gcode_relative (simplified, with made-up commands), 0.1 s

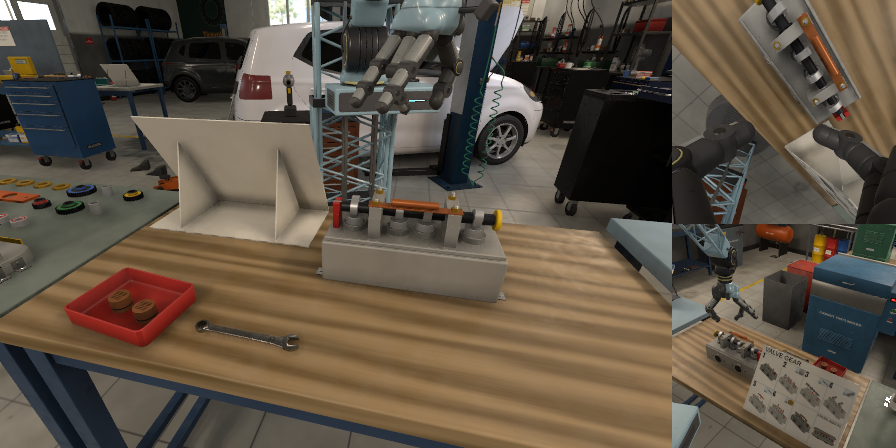R 645 -51 311, -1 0 -100, 45 -89 0, 60, tips 0 -42 166, 30 125 157, 0 41 169, -30 125 157. Base. Camera 1221 -312 394, -87 16 -47, 18 98 0

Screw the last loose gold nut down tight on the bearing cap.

M2
